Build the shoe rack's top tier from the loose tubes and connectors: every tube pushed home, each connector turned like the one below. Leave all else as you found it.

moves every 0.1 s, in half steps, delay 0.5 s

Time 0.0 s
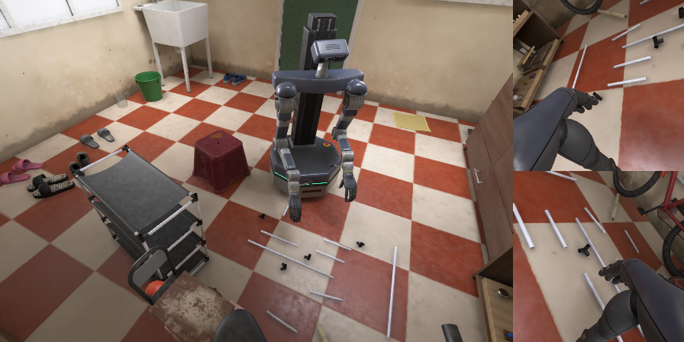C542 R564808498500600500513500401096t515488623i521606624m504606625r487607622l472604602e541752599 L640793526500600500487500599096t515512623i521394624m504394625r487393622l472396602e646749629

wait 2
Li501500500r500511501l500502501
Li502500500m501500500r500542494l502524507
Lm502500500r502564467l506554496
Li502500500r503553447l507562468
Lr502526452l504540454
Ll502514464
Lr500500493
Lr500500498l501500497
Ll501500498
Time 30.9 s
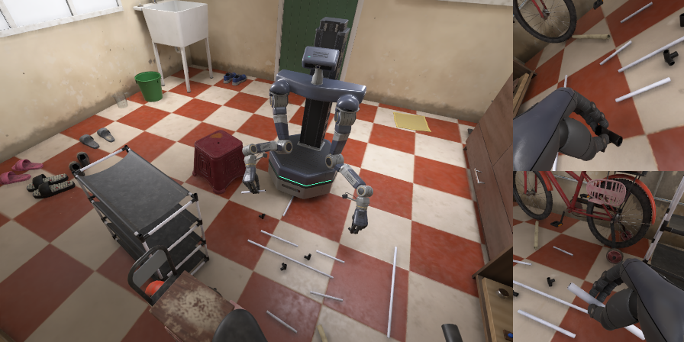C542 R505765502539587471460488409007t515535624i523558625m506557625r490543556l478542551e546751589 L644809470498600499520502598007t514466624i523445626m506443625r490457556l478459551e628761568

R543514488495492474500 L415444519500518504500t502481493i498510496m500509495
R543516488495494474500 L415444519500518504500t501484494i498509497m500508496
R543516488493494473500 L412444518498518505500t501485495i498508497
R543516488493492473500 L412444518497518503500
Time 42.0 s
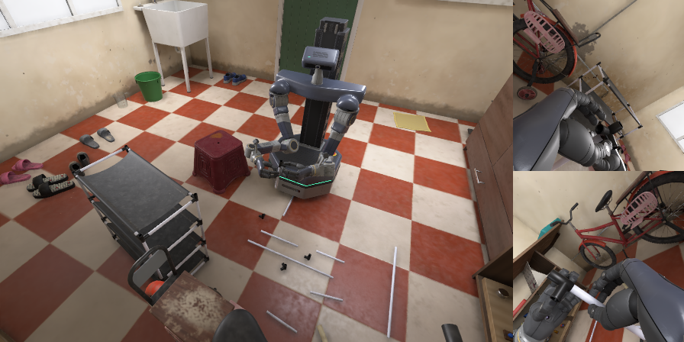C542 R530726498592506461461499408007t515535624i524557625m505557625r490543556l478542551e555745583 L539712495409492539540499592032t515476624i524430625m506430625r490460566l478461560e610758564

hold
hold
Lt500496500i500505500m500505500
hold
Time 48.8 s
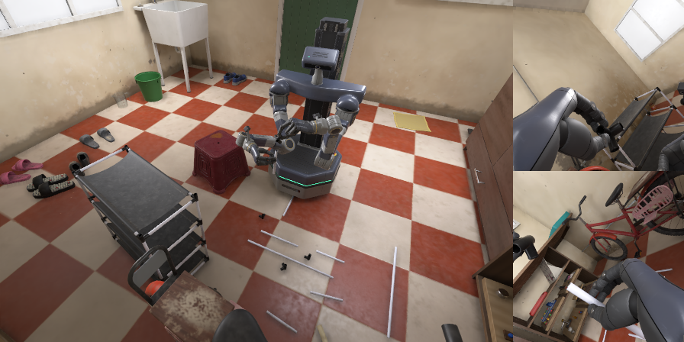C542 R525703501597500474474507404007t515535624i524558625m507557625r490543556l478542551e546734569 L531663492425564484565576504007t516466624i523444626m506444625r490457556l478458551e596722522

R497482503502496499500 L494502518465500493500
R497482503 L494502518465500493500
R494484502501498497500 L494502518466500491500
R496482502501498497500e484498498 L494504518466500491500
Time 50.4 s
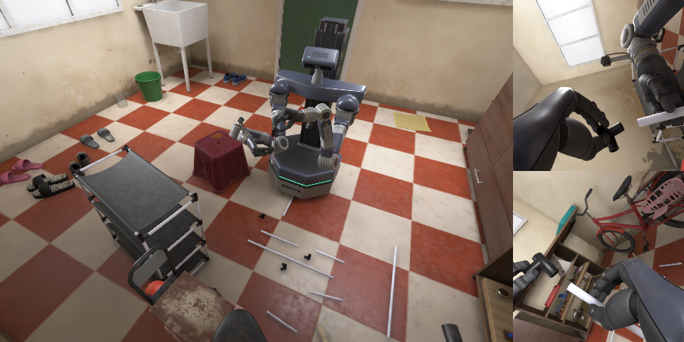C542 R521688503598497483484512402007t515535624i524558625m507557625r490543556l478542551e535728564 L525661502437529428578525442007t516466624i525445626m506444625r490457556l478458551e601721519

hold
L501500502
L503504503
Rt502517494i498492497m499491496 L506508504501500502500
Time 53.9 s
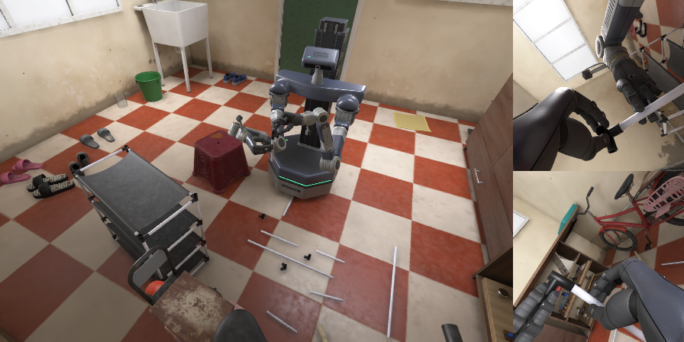C542 R520686503599496485486513402007t515535624i523558625m506557625r490543556l478542551e532728564 L526667506438516423579509439006t515466624i525446625m506443625r490457556l478458551e605728521

Rt501509497i500496498m500496498
Rt500499500i500499500m500499500e493506503 L501502502
Rt500498500i500501500m500501500
Rt501497500i500503500m500503500
Rt501497500i500504500m500504500 Lt505475489i497515493m500513493
Rt501493500i500508500m500509500r500499502l500499501 Lt504480493i497513495m500510495
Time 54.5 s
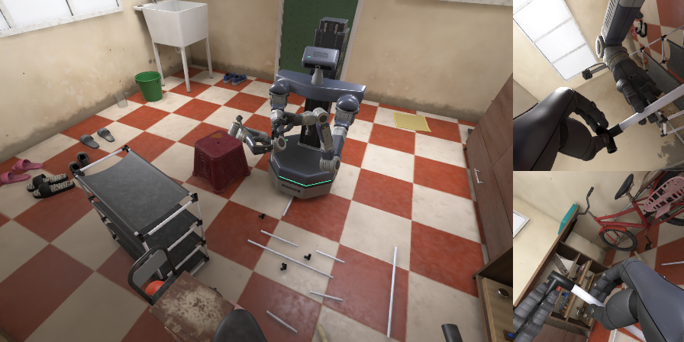C542 R520686503599496485486513402007t515535624i523558625m506557625r490543556l478542551e532728564 L525667506438516423578509439006t515466624i523445625m505443625r490457556l478458551e605728521

Rt500489500i500511500m500512500r500500504l501497503
Rt500491500r500499504l500499504
Rm500506500r501497504l501499503
Ri500502500r500498504l500501504
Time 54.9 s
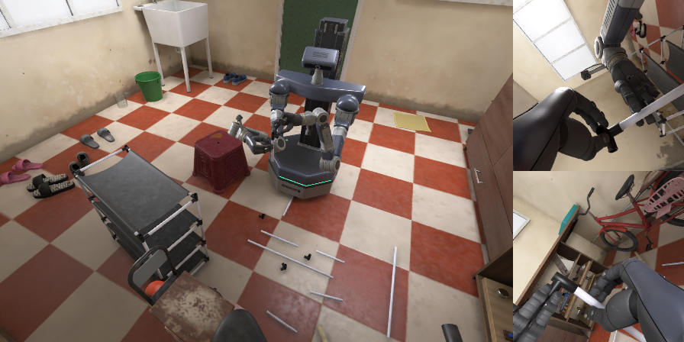C542 R520685503599495485486513402011t514533624i523559625m506558625r490543556l478542551e531729564 L525668506438517423579509439006t515465624i523445625m505443625r490457556l478458551e605728521

Rr500499504l501499504
Rr500501503l501499504
R501500502r500500502
Rr500500502e492508506
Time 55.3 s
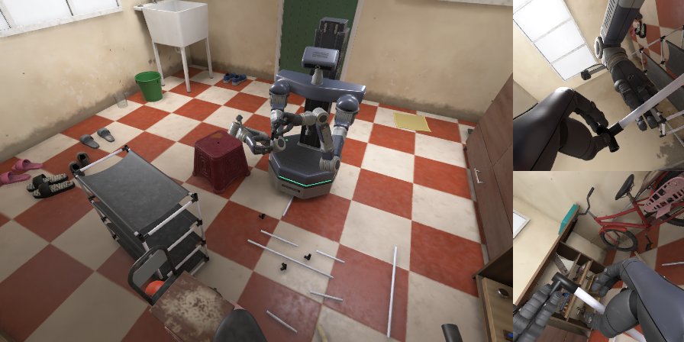C542 R520685503599496485486513402033t515522624i523571625m506571625r490542560l478540554e531729564 L525668506438517423579509439007t516466624i523444626m506444625r490457556l478458551e605728521

L501498502
Re489510509
R499498503 L501496502t501480492i498514494
hold
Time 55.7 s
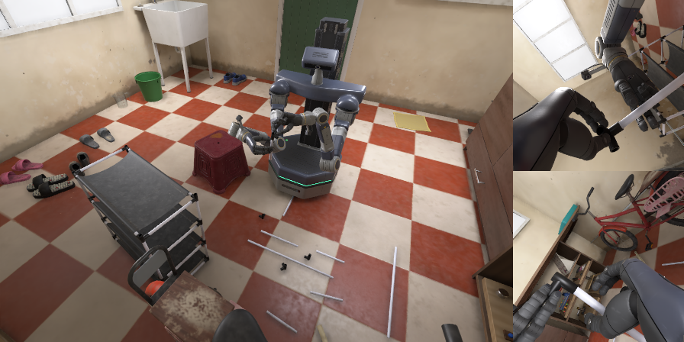C542 R520685503599496485486513402036t515521624i523572625m506572625r490540564l479539558e531729564 L525668506438517423579509439007t516466624i523444626m506444625r490457556l478458551e605728521

hold
hold
hold
hold
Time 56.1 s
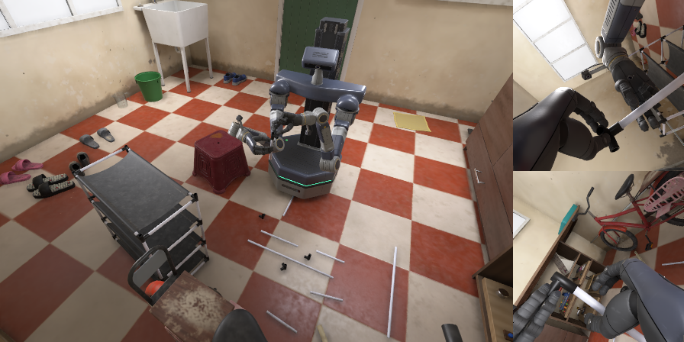C542 R520685503599496485486513402036t515521624i523572625m506572625r490540566l479539559e530730565 L525668506438517423579509439007t516466624i523444626m506444625r490457556l478458551e605728521

R503500501
hold
hold
hold
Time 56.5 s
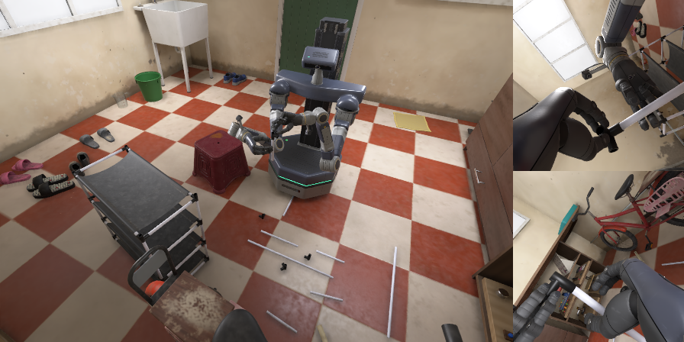C542 R520685503599496485486513402036t515521624i523572625m506572625r490540566l479539559e529731566 L525667506438517423579509439007t515466624i525445625m506444625r490457556l478458551e605728521

R502516506503500501500e493518514
R506534508506500499500e489534526
R505542511508500499500e497534528
R506542513507500501500
R507542512507498501500
R507540510506498499500 L501500502
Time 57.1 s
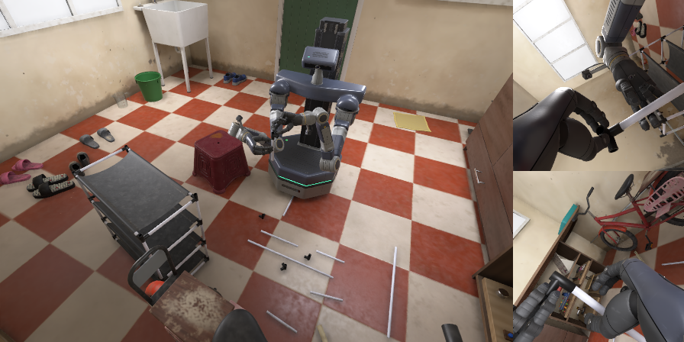C542 R520686503599496485486513402036t515521624i523572625m506572625r490540566l479539559e529731566 L525667506438517423579509439007t515466624i525445625m506444625r490457556l478458551e605728521

R503524507
Lt503480493
hold
hold
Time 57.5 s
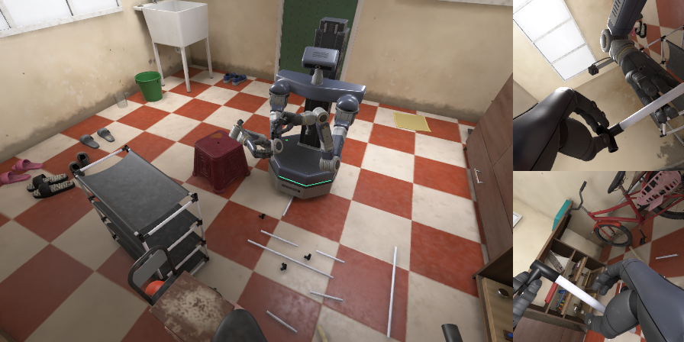C542 R521694505599497484485518403036t515521624i523572625m506572625r490540566l479539559e529737571 L525667506438517423579509439007t515466624i525445625m506444625r490457556l478458551e605728521

Rt500505500i500496500m500495500
hold
Rt500505500
Rt500504500i500496500m500495500
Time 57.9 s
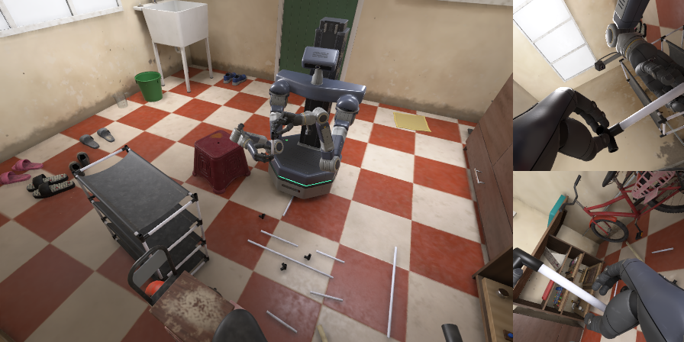C542 R522700507599497485486521403036t515521624i523572625m506572625r490540566l479539559e530740574 L525667506438517423579509439007t515466624i525445625m506444625r490457556l478458551e605728521

Rt500504500m500495500
Rt500504500i500496500m500495500
Rt500504500i500496500m500495500
Rt500504500i500496500m500495500
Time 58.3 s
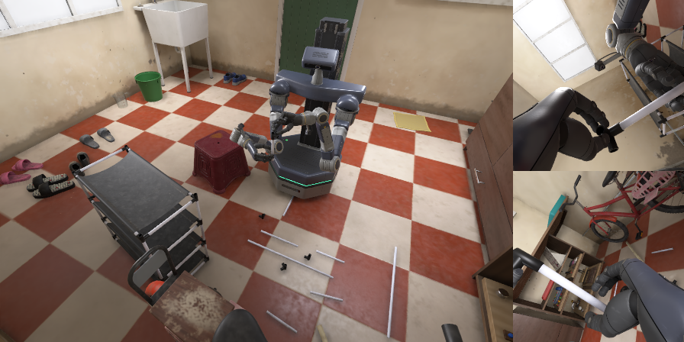C542 R522700507599497485486521403029t515524624i523569625m506569625r490540566l479539559e530740574 L525667506438517423579509439007t515466624i525445625m506444625r490457556l478458551e605728521

Rt500504500i500496500m500495500
Rt500504500i500496500m500496500
Rt500505500i500496500
Rt500499500i500496500m500500499
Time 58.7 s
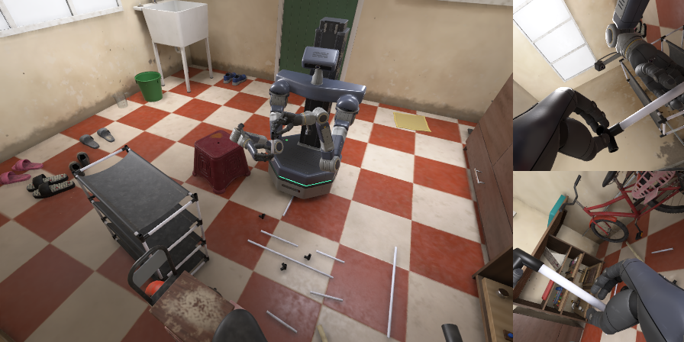C542 R522700507599497485486521403021t515528624i523565625m506564625r490540566l479539559e530740574 L525667506438517423579509439007t515466624i525445625m506444625r490457556l478458551e605728521

Rt501508498i500498499m500496498 Lt504479493
Rt502521492i499492497m500489495r500500498l500501498
Rt504532486i498488495m499485493r500500497l501500497
Rt503529487i498488495
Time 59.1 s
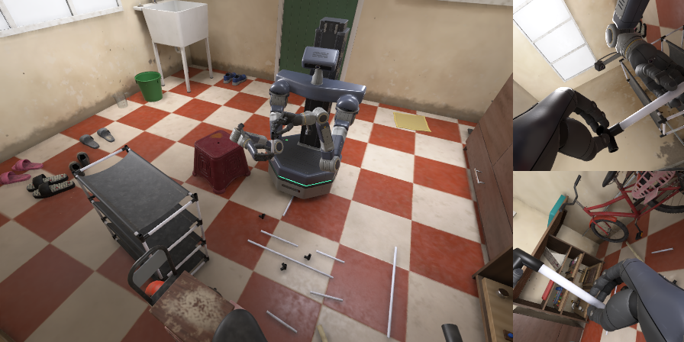C542 R522700507599497485486521403011t515533625i523560625m506558626r490540566l479539559e530740574 L525667506438517423579509439007t515466624i525445625m506444625r490457556l478458551e605728521

Rr500500497l501500497
Rt503526489r500500497
Rt503525489l500500498
Rt503524490i498489496r500500497l500500498
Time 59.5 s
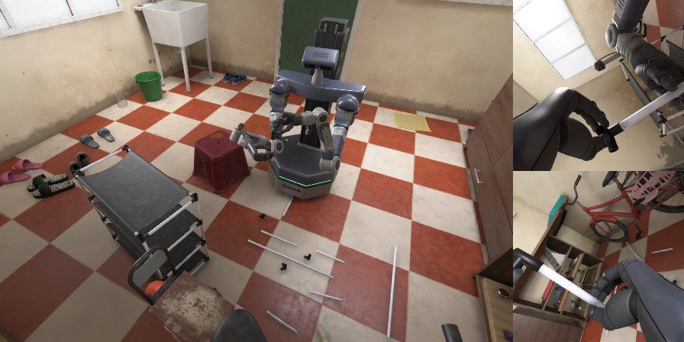C542 R522700507599497485486521403008t515534624i523558625m506557625r490540566l479539559e530740574 L525667506438517423579509439007t516466624i525445625m506444625r490457556l478458551e605728521

Ri498490496m500487494l500500498
Rt503523491m500488494r500501497l500501498
Rt503522491i498491496l500501498
Rr500501498
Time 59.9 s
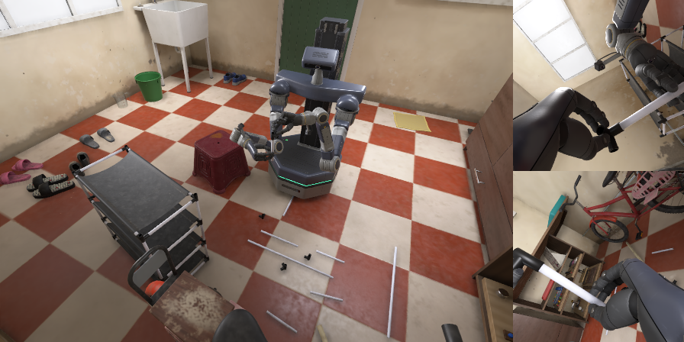C542 R522700507599497485486521403006t515536624i524557625m505557625r490540562l479539555e530740574 L525667506438517423579509439007t516466624i525445625m506444625r490457556l478458551e605728521

Rt502521492i498491497m500488495r500501498l500501499
hold
Rt503522491m499488494r499501499l500501499
Rt502521492r499502499
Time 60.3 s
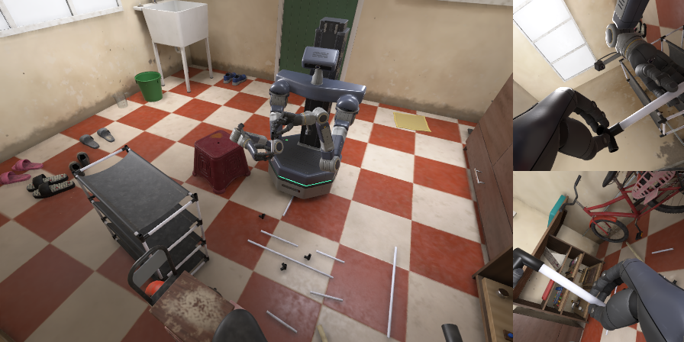C542 R522700507599497485486521403007t515536624i523557625m506557625r490541558l479540553e530740574 L525667506438517423579509439007t516466624i525445625m506444625r490457556l478458551e605728521

hold
Rt502520493m499489495
hold
Lt502489497i498507498m500505498
Ri499492497 Lt500499500i500501500m500501500
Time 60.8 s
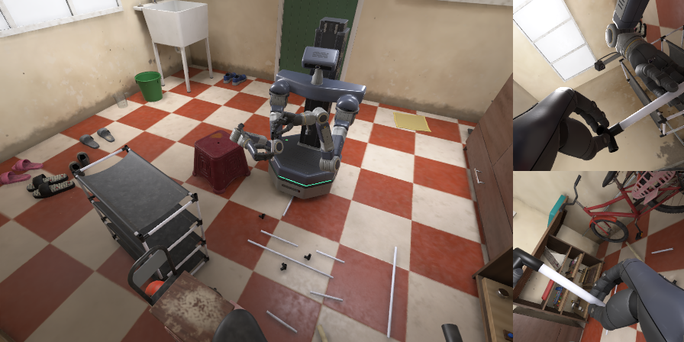C542 R522700507599497485486521403007t515536624i523557625m507557626r490542556l478541551e530740574 L525667506438517423579509439007t516466624i525445625m506444625r490457556l478458551e605728521

Rt502519493 Lt500501500i500499500m500498500
Ri499493497m500490495 Lt500502500i500497500m500497500
Lt500503499i500496499m500496499
Lt500508500i500489500m500491500r500501502l500501501
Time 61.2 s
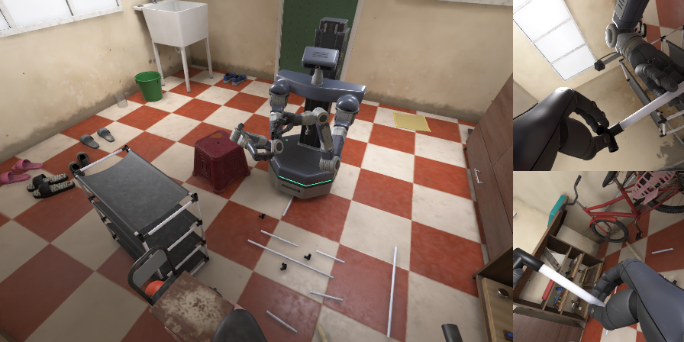C542 R522700507599497485486521403007t515535624i523557625m506557625r490543556l478542551e530740574 L525667506438517423579509439007t516466624i525445625m506444625r490457556l478458551e605728521

Lt500510500i499487500m500489500r501504503l501503503
Rt502520492i499491497m499489495 Lt500506500i499490500r500501505l500501504
Lr500501504l501502504
Lr500498505l501501506
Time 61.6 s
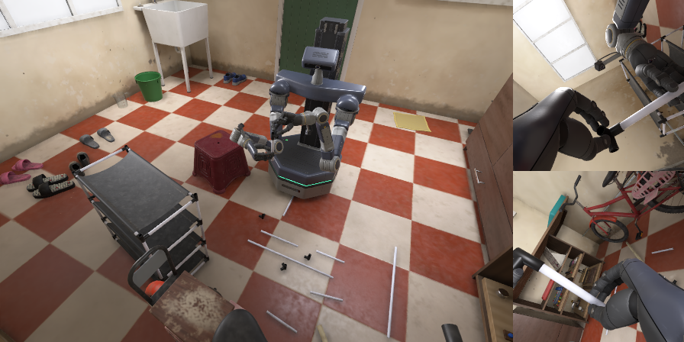C542 R522700507599497485486521403007t515535624i523557625m506557625r490543556l478542551e530740574 L525667506438517423579509439011t516468625i525443626m506442625r490457556l478458551e605728521

Lt499500500r500501505
Lr500501504
Lr500501503
hold
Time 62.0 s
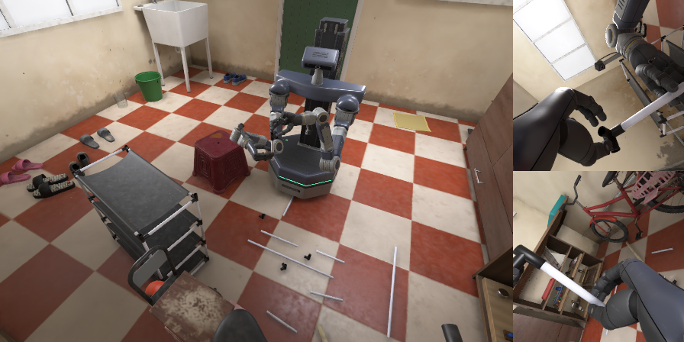C542 R522700507599497485486521403007t515535624i523558625m507557625r490543556l478542551e530740574 L525667506438517423579509439029t516476624i525432626m506432625r490459558l478460552e605728521

hold
L510496513
L521496524
L531504526501500497500
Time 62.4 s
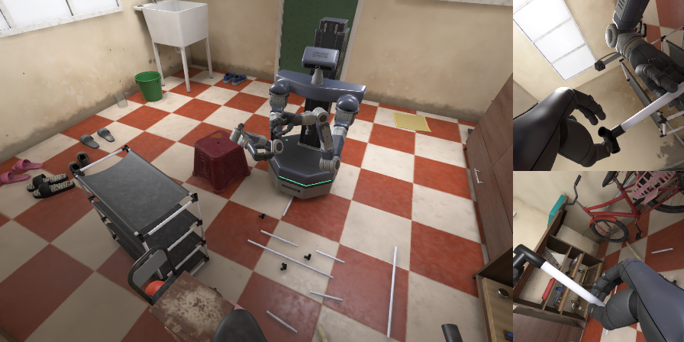C542 R522700507599497485486521403007t516536624i523558625m507557625r490543556l478542551e530740574 L525667506438517423579509439032t515477624i524430625m506430625r490460565l479461559e605728521

L535518520504500494500
L532538497511500485500
L523554473517500473500
L513568453519500468500
L508576442519500468500
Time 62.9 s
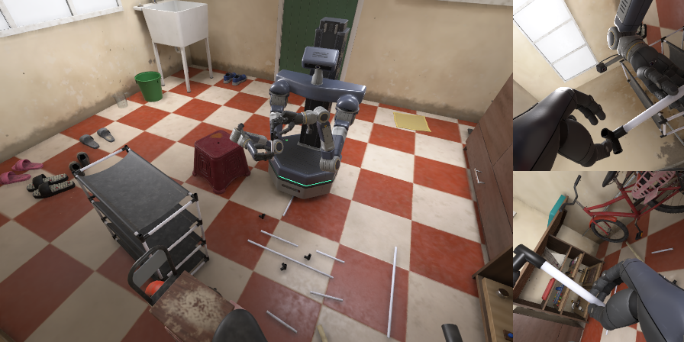C542 R522700507599497485486521403007t516536624i523558625m507557625r490543556l478542551e530740574 L528667508438517423579509439032t515477624i524430625m506430625r490460566l479461559e605728521

L506580437521500467500
L506582437521498467500
L508580438519498468500
L506580439519500468500
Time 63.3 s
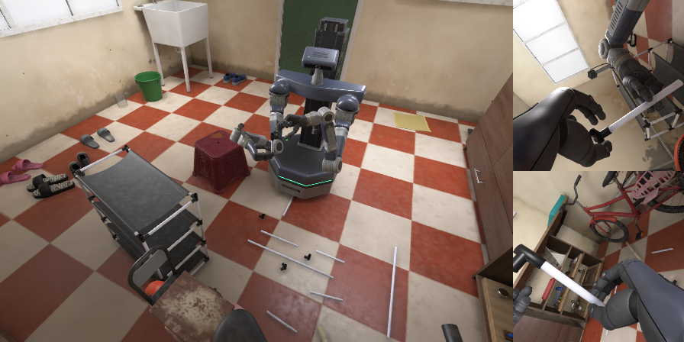C542 R522700507599497485486521403007t516536624i523558625m507557625r490543556l478542551e530740574 L533674509440526424579506439032t515477624i524430625m506430625r490460566l479461559e609729520

L506580437519500468500
L506582437519500468500
L506580437519500468500
L505576441518498471500
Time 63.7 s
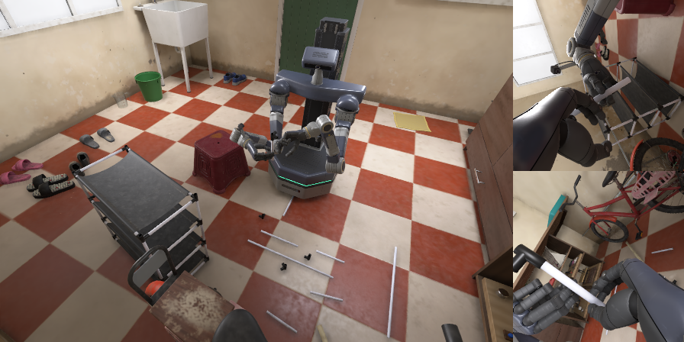C542 R522700507599497485486521403007t516536624i523558625m507557625r490543556l478542551e530740574 L536694495451554431579494440032t515477624i524430625m506430625r490460566l479461559e613729519

L502546464510498483500
L502514488
L500498500500500500500
hold
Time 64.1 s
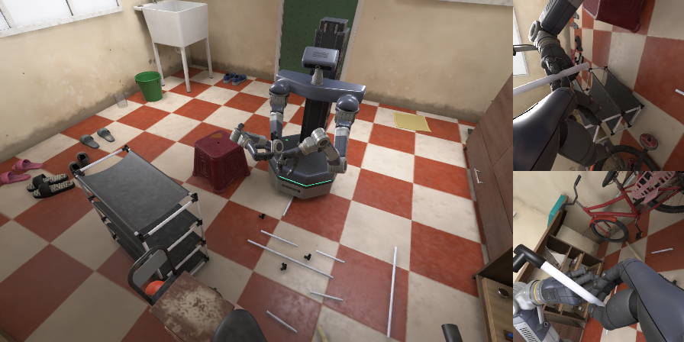C542 R522700507599497485486521403007t516536624i523558625m507557625r490543556l478542551e530740574 L538713481467574441577485438032t515477624i524430625m506430625r490460566l479461559e614727517

Rt500519492m499488494 L501498502
hold
B499499496
Rt501520492 B498498490
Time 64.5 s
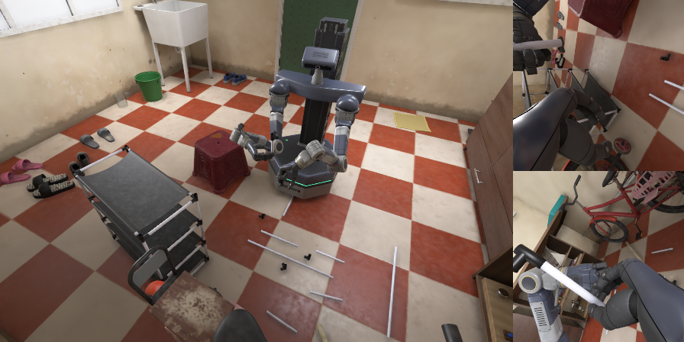C542 R522700507599497485486521403007t516536624i523558625m507557625r490543556l478542551e530740574 L539724473478582448575479437032t515477624i524430625m506430625r490460566l479461559e613723516

Rt501521492 B497496482
Rt501522492i498490496m498487494 B496494475
B495492468
B494491462
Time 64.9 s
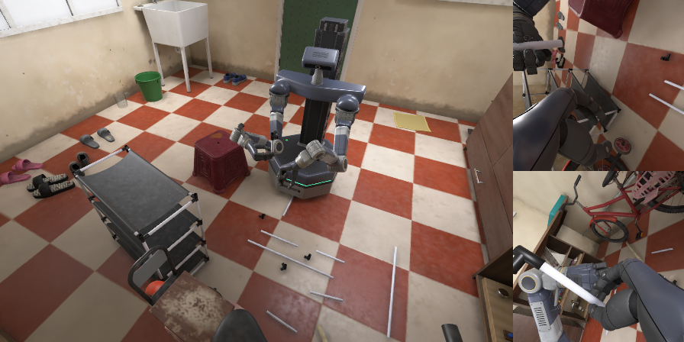C542 R522700507599497485486521403007t515535624i523558625m507557625r490543556l478542551e530740574 L539724473478583448575480437032t515477624i524430625m506430625r490460566l479461559e613723515

B492490455
B491489449
Rt501521492i499491497m500489495 B490488443
B489486438
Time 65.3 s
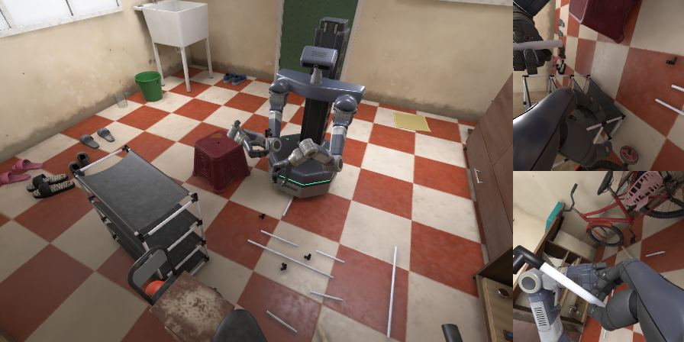C542 R514700514598497479480521404007t515535624i523557625m506557625r490543556l478542551e527740579 L529724479475583449571480432032t515477624i524430625m506430625r490460566l479461559e607723516

B488485433
Rt501520493i499492497m499489494 B488484430
B487484426
Rt501518493 B486483423
